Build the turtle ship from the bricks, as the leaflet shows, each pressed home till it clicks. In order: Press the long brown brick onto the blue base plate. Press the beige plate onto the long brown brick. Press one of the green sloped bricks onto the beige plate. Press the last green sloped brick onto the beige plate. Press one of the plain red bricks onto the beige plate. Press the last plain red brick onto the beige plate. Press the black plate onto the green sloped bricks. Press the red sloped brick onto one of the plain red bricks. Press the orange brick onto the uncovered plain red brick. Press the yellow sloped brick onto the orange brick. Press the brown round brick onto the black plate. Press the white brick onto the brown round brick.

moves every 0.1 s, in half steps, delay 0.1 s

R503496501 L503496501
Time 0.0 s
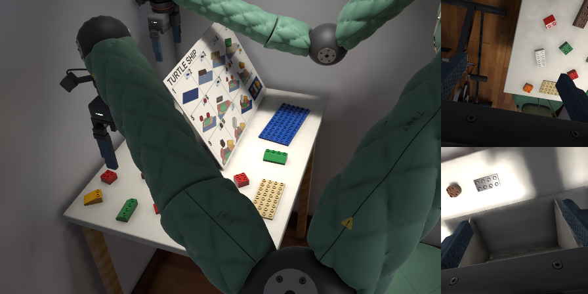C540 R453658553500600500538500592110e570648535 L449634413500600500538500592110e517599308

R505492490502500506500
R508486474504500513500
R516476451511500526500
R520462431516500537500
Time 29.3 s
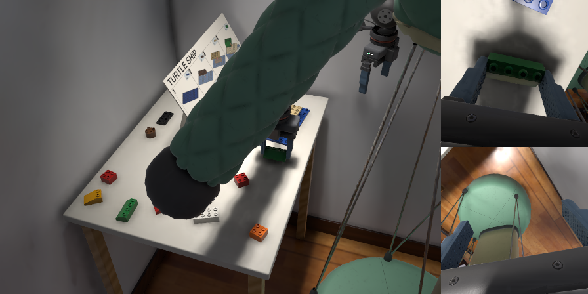C540 R601674522500600500570500571110e713634465 L528702484500600500594500467062e480619373

L521458546498450501500e529530533
L522482556499440503500e545542540
L525492563501434502500e558550544
L524494562500434500500
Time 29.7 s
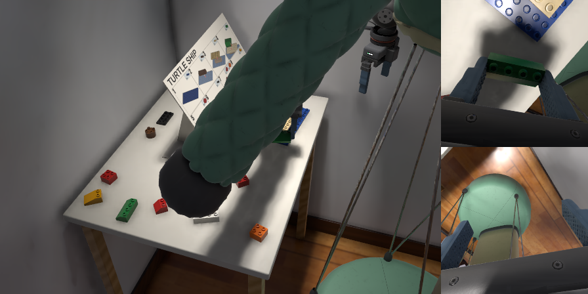C540 R601675522500600500570500571110e713634465 L532696495500600500600500505062e489627380

L524494562500434500500
L524494562501434502500
L523494558501436502500
L523494558503436501500
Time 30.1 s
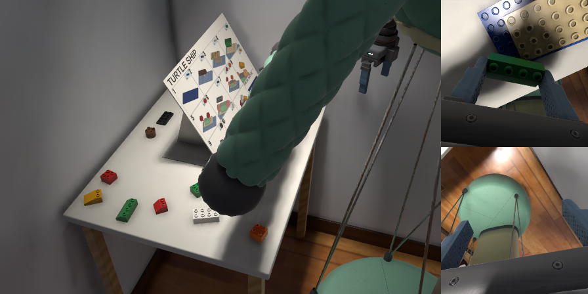C540 R601675522500600500570500571110e713634465 L537695508500600499585500552062e505637389

L524492560503436501500
L524496555501438502500e570528549
L517508539500456500500
L509520520500476500500
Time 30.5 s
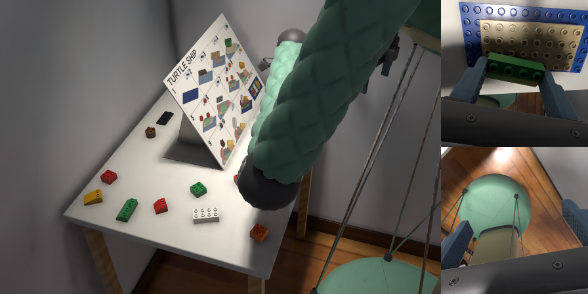C540 R602675522500600500570500571110e713634465 L542694521500600500553500585062e519643398

L502516508502490499500
hold
hold
hold
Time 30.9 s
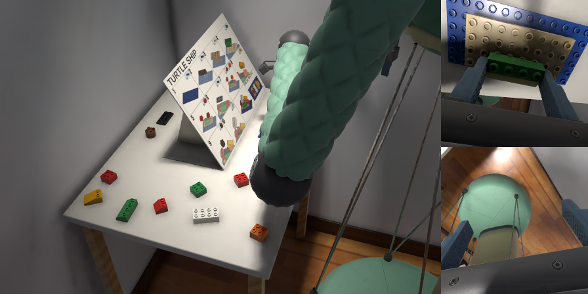C540 R601675522500600500570500571110e713634465 L543697523500600500547500588062e521644398

L499502498
L498506501500498500500
L498506501
L497504499
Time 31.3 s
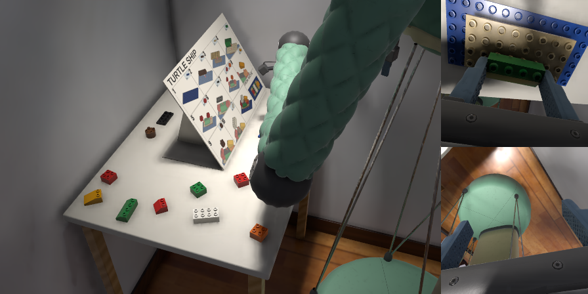C540 R601675523500600500571500571110e713634465 L542698523500600500547500589062e521644399

L501502496
hold
L503500497501500502500
L503500501
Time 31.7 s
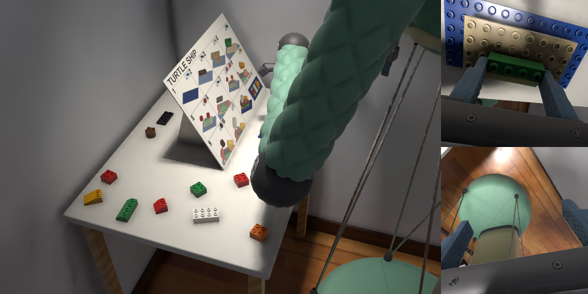C540 R601675522500600500570500571110e713634465 L542699523500600500547500589062e522644399

L502508499
L499516498
L499524496
L499528496
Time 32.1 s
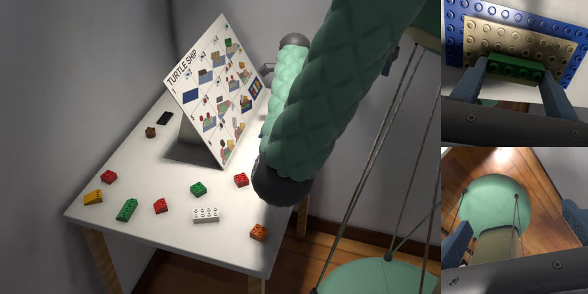C540 R602675522500600500570500571110e713634465 L543700523500600500546500589062e522644399

L499528496
hold
hold
L499514496
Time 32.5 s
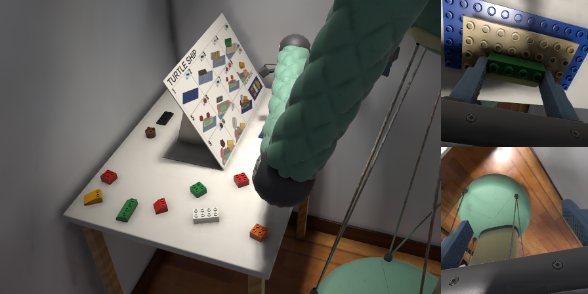C540 R602675522500600500570500571110e712634465 L543700523499600500547500589062e522644399

L499504496
L499500496
L499498496499500498515
hold
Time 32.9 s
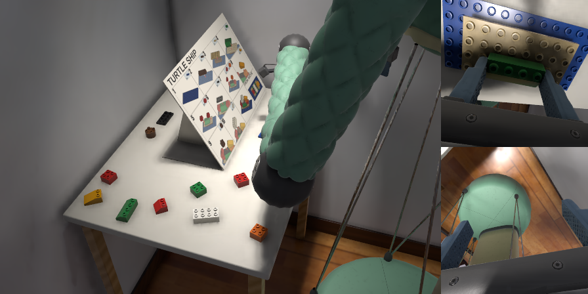C540 R601675523500600500571500571110e712634465 L542700523500600500547500588062e522644399

L501498497
L501496497500500500500
L501492497
L499478498
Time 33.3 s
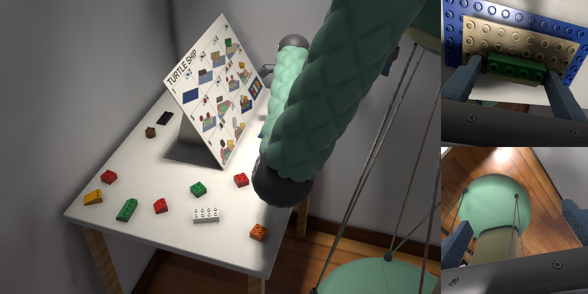C540 R601674522500600500570500571110e713634465 L542700523500600500547500589077e522644399

L496460495500500500508
L478454471500498500500e476492478
L457458445e462488449
L437472422500496500500e459482425
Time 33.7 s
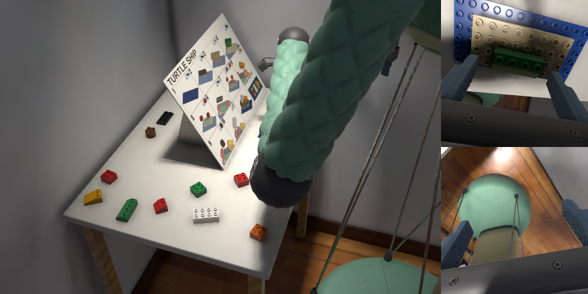C540 R602675523500600500570500571110e713634465 L541693521500600500546500589085e520643397

L432488413500496500500e462480416
L431498411500496500500e463476413
L429500411500496500500e463472413
L429500411500496500500e463468413
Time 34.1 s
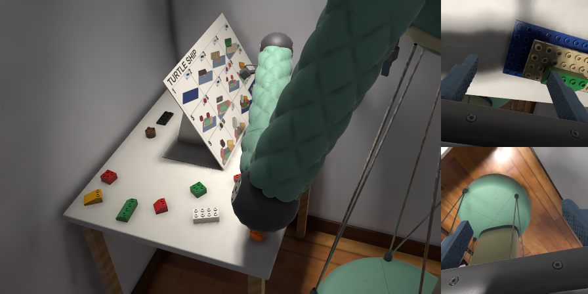C540 R601674522500600500571500571110e713634465 L525690501500600500543500590085e510637374

L430498413500496500500e464464415
L430498413500496500500e467460416
L429498416500496500500e468458420
L425500419498496501500e467456424
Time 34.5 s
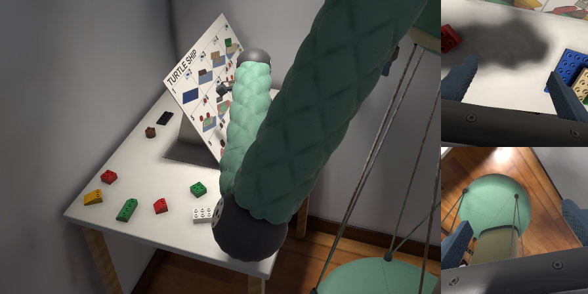C540 R601674522500600500571500571110e713634465 L509690483500600500541500591085e502629355

L418498422498496501500e465452431
L416498428500496500500e467450437
L411498432500494500500e466450442
L407498440
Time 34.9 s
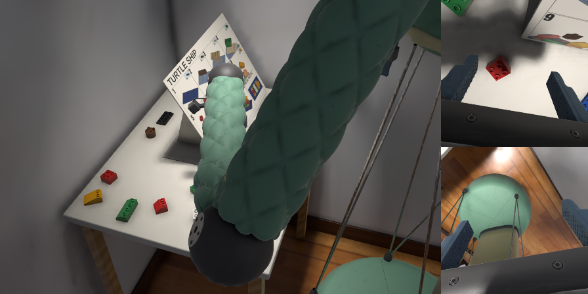C540 R601674522500600500570500571110e712634465 L491690466500600500538500593085e495618340

L407498446500496500500
L402496452501496502500
L401496454499496503500
L398496457498496501500
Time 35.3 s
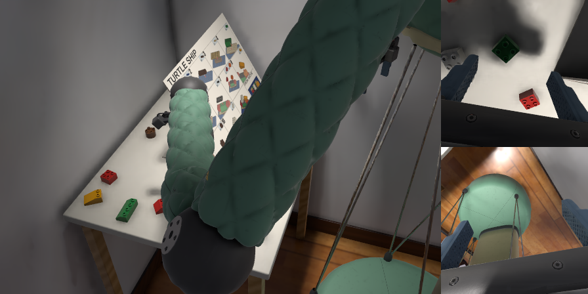C540 R601674522500600500570500571110e713634465 L470690455500600500535500594085e489609333

L398498457500496500500
L400502457500496500500
L402506456501496502500
L403510460501496502500
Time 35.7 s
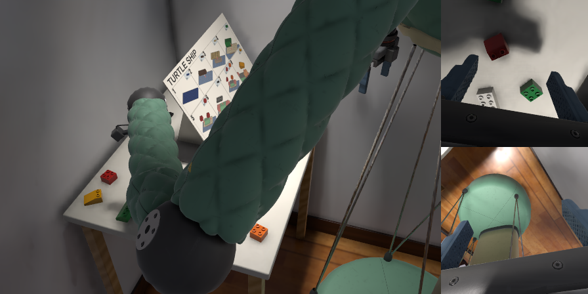C540 R601674522500600500570500571110e713634465 L451691447500600500532500595085e484604330

L410512462500496500500
L439520474
L463524485501498502500
L487516494
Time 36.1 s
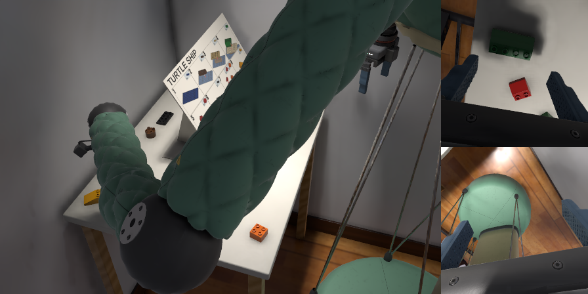C540 R601674522500600500570500571110e713634465 L432694439501600500530500595085e481600330

L499504498
hold
hold
hold
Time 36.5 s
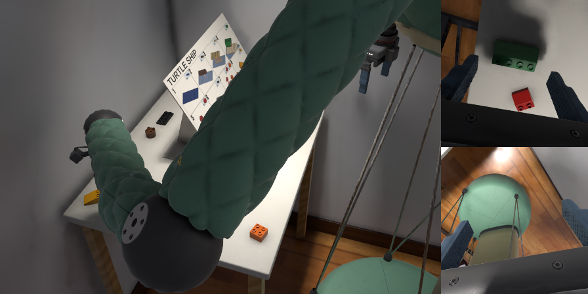C540 R601674522500600500570500571110e713634465 L430697438500600500529500596085e482601331

hold
L503496501
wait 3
L503508501
L503522501
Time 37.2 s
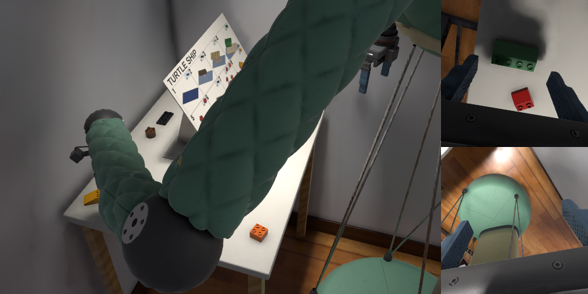C540 R601674522500600500570500571110e713634465 L430697439500600500529500596085e482602331

L503534501e502514518
L500538500
L503534501
L503524501
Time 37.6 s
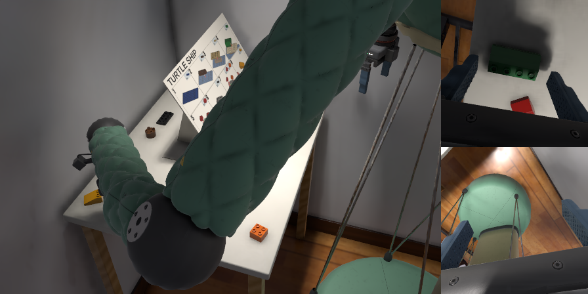C540 R601674522500600500570500571110e713633465 L430705439500600500530500596085e483605334

L502510499
L501500497498500501500
L502496499
L503496501500500500460
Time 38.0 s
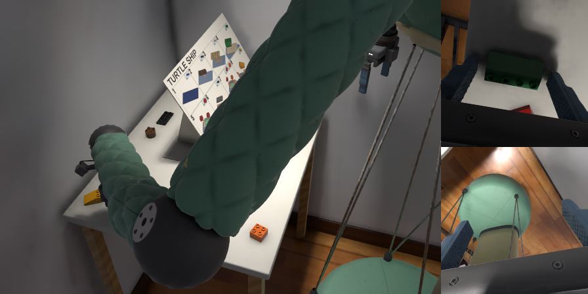C540 R601674522500600500570500571110e713633465 L430708439500600500529500596085e483606335

L502496499500500500460
L502496499500500500460
L502496499500500500460
L503494501500500500490
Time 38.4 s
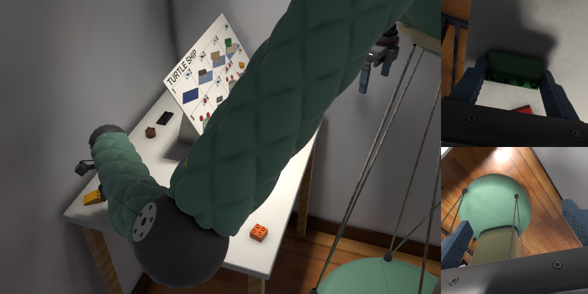C540 R601674522500600500570500571110e713633465 L430708439500600500529500596062e483606335

L502476499500500500490
L505456503501500502490
L526440510
L555438522500502500500
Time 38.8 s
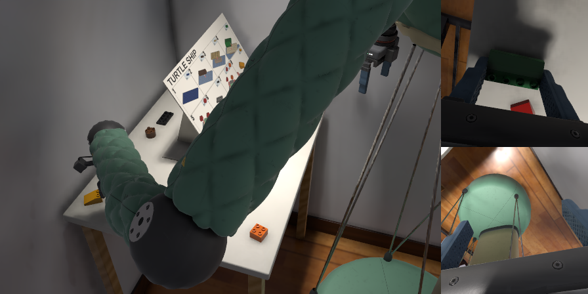C540 R601674522500600500570500571110e713633465 L430704439500600500529500596062e482604333

L582456532
L596478538499504498500
L605486544500506500500
L604486542
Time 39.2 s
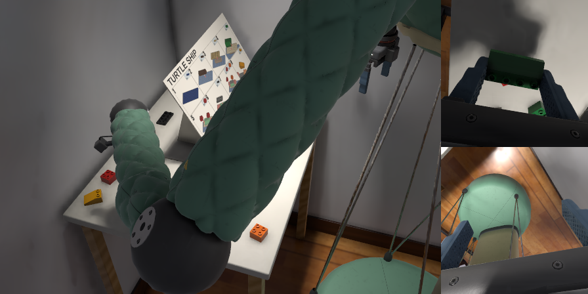C540 R601674522500600500571500571110e713633465 L449694446500600500532500595062e485605332

L606488541500504500500
L601488541499504498500
L603490544499504498500
L602488549500504500500e523536531
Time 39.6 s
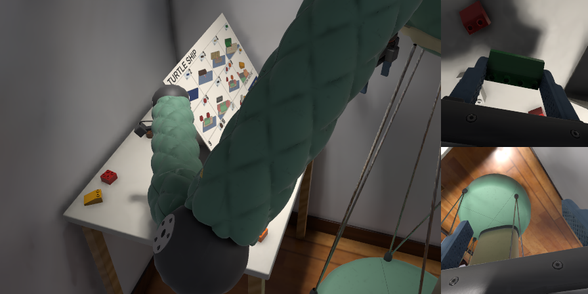C540 R601674522500600500570500571110e713634465 L471692456500600500535500594062e491612335

L599488554500506500500e523540539
L598490561e526544548
L591492565500504500500
L589492572500504500500
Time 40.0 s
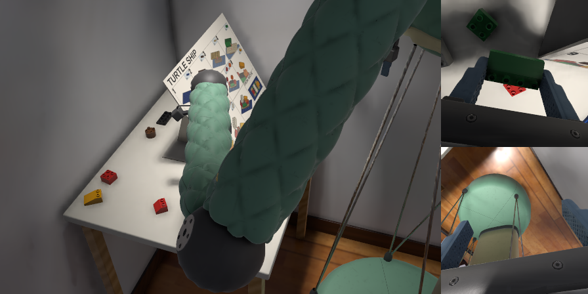C540 R601674522500600500571500571110e712634465 L492691468500600499538500593062e497622345

L580494577500504500500
L573496583500504500500
L569496589502506499500
L566496592
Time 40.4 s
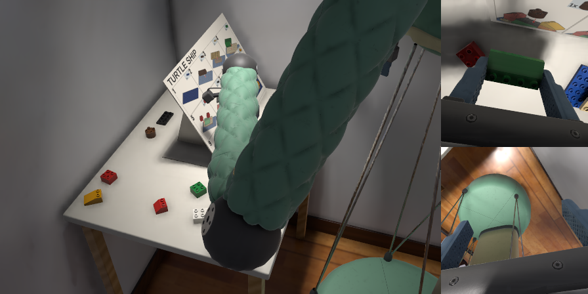C540 R601674522500600500570500571110e712634465 L508690485500600500541500591062e504632362

L566498592500504500500e525536597
L565498590500504500500e523530598
L564496593500504500500e528526598
L564494593500504500500e532522599
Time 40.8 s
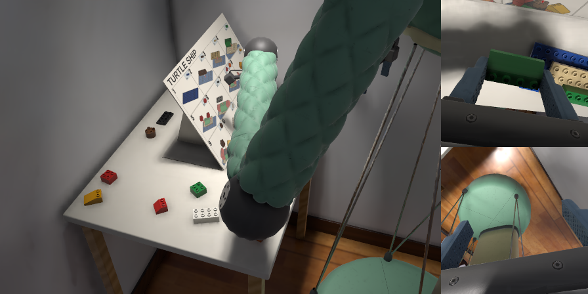C540 R601675522500600500570500571110e712634465 L520690502500600500543500590062e508637378

L563492589501504502500e531518597
L559496584503504501500
L543508560502504499500
L523518531
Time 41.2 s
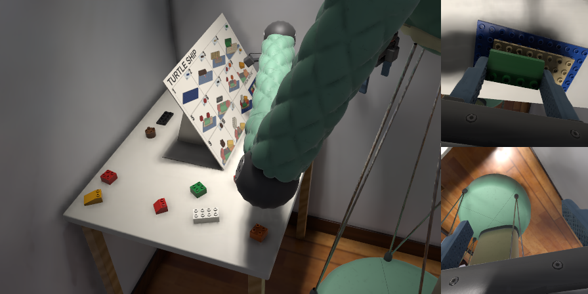C540 R601675523500600500570500571110e713634465 L535690524500600500546500589062e517642401

L510514511
hold
hold
hold
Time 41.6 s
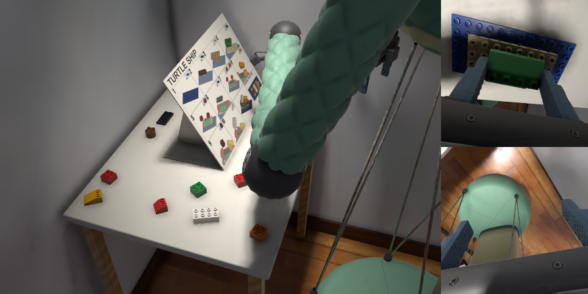C540 R601675522500600500570500571110e713634465 L537692527500600500547500588062e518642402

L499498498
hold
L499498496
hold
